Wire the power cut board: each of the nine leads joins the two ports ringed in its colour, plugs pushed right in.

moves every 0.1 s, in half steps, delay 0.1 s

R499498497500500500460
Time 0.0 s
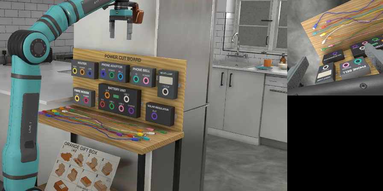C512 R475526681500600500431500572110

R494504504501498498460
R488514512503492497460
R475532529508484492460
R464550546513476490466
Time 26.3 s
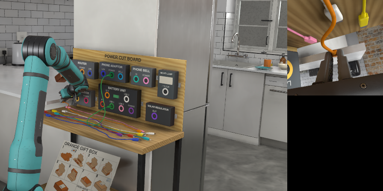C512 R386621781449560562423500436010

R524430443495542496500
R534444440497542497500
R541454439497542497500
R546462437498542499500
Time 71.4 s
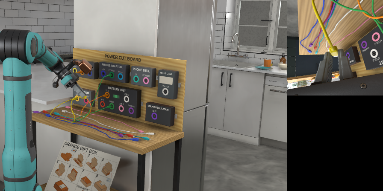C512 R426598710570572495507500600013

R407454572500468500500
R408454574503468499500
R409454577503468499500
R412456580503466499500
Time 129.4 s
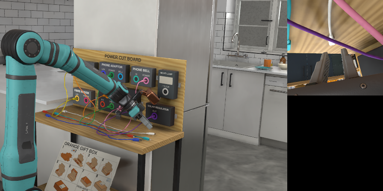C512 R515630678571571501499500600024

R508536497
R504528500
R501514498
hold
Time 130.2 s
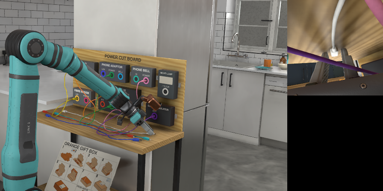C512 R517637678571571501499499600013

hold
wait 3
R496486498
R493472497
R486448492499500502500
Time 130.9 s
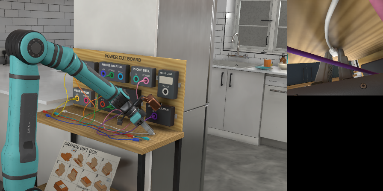C512 R517636678571571501499499600012

R481430488
R476412484500500504500
R474406480500500504500
R474406478500500504500
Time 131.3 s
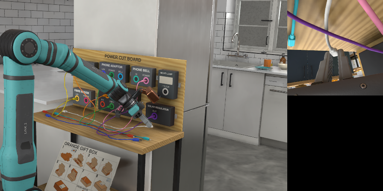C512 R513623676570572501499499600012

R476416479500500504500
R481434483500500504500
R488454488
R494476493499500502500
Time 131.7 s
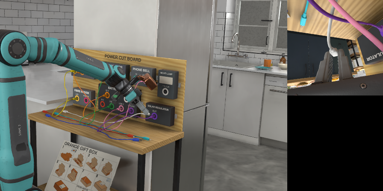C512 R509609672567574501499499600012

hold
R499496497
hold
hold
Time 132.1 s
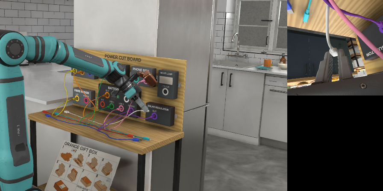C512 R509607672567574501499500600012

hold
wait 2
R499498482
R498496462500498500500
R497494429500494500500
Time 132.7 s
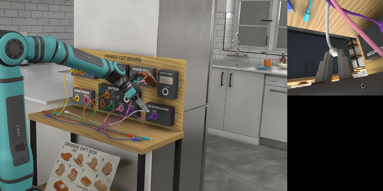C512 R509607669567574501499500600012

R498492406500492500500
R498492386500490500500
R499492378500490500500
R498492374500490500500
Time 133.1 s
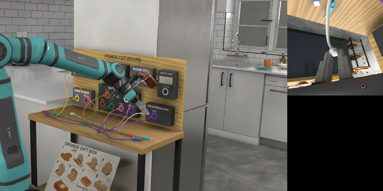C512 R509606650567574506492499600012

R500492374498490499500
R500490376498490499500
R498492376498490499500
R498492376501490498500
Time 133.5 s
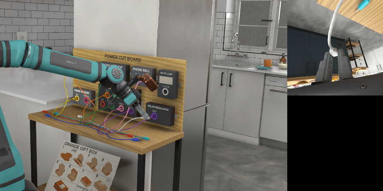C512 R509605627566574510485500599012

R498492376500490500500
R499492378498490499500
R499492383498490499500
R499492387498490499500
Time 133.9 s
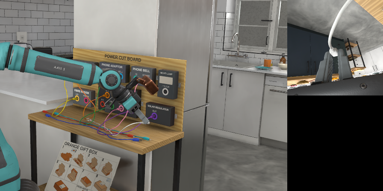C512 R509604605566574515479499598012

R500492390500490500500
R500490396498486499500
R500484407498482499500
R501476451498476499500
